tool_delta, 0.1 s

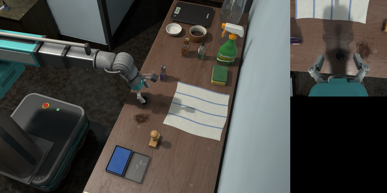R -25 895 629, 42 90 -10, -22 0 -97, 70. Camera 953, -3 82 57, 100 3 0

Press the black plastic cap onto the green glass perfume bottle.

R498500506500500500500
